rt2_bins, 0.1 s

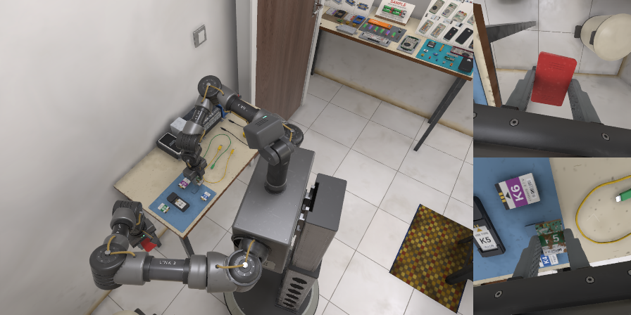R 448 -160 885, 0 0 -100, -31 -95 -1, 33. L 527 190 879, 1 0 -100, 44 90 0, 47. Base. Camera -38 522 2158, 23 -55 -81, -94 -34 -3

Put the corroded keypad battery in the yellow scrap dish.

0 121 109 128 128 128 128 196 128 128 128 128 128 128 168 128 128 128
